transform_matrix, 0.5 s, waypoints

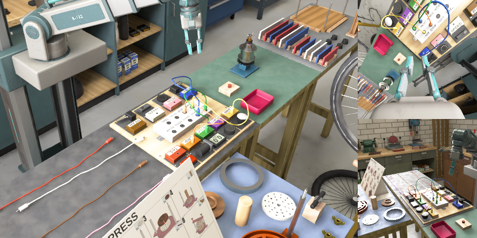R 598 260 257, 22 1 -98, -70 -70 -16, 20. Camera 1369 -743 960, -49 60 -63, 75 66 5
matrix: 0.681 -0.698 0.221 0.598 -0.717 -0.697 0.008 0.260 0.148 -0.164 -0.975 0.257; gripper: 0.020

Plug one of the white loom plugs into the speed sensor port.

matrix: 0.458 -0.888 0.034 0.631 -0.816 -0.405 0.412 0.065 -0.353 -0.216 -0.910 0.251
